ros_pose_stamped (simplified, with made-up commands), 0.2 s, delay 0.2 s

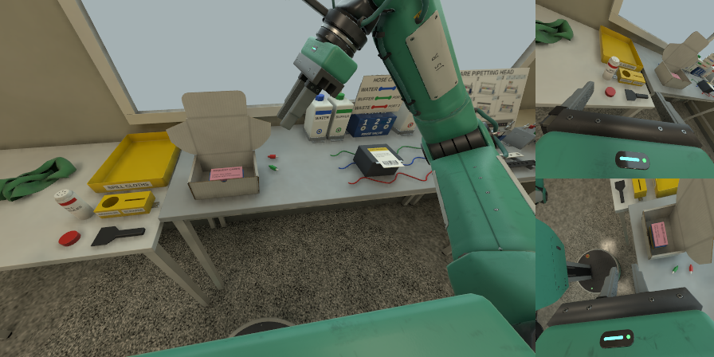R 444 -89 325, 0 52 -86, 100 -1 0, 26. L 338 591 158, 86 -37 -34, -27 -91 31, 110. Base. Head -8 44. Camera 134 -10 475, 71 -10 -70, -14 -99 0
right_pose: {position: {x: 0.4436, y: -0.0887, z: 0.3252}, orientation: {x: -0.684, y: -0.678, z: -0.190, w: 0.191}}
right_gripper: {position: 0.0257}
left_pose: {position: {x: 0.3384, y: 0.5906, z: 0.1583}, orientation: {x: 0.817, y: -0.032, z: 0.536, w: 0.208}}
left_gripper: {position: 0.1100}
base: {forward: 0.0000, left: 0.0000, turn_left: 0.000}
head: {pan: -0.140, tilt: 0.768}

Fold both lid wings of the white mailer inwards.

right_pose: {position: {x: 0.4428, y: -0.0890, z: 0.2864}, orientation: {x: -0.684, y: -0.678, z: -0.190, w: 0.191}}
left_pose: {position: {x: 0.3381, y: 0.5901, z: 0.1203}, orientation: {x: 0.818, y: -0.032, z: 0.536, w: 0.207}}
base: {forward: -0.0001, left: 0.0000, turn_left: 0.000}
